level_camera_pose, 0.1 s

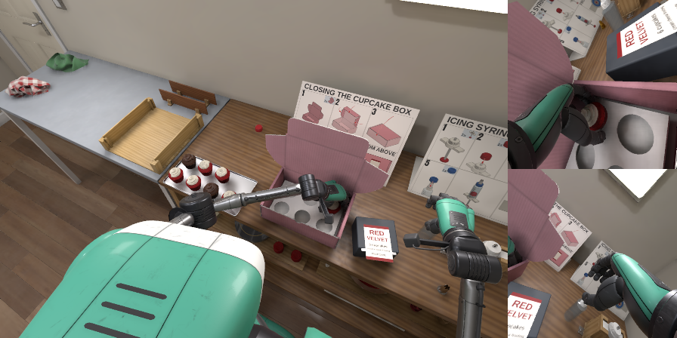R 416 673 343, 14 90 41, 29 -44 85, 34, tips 15 23 125, 21 71 125, 4 71 125, -12 72 122, -28 74 110. L 218 871 491, 0 99 12, -94 4 -33, 63, tips 15 -8 124, 24 -85 125, 6 -88 125, -10 -42 63, -22 -40 58. Base. Camera 913, -5 79 61, 100 7 0
R604668336514590541529456585034t500500500i500500500m500500500r500500500l500500500 L554718373500599512406504467063t500500500i500500500m500500500r500500500l500500500 B500500500

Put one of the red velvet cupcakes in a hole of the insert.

L554717373500599512406504467063m500501499r500500502l501501501
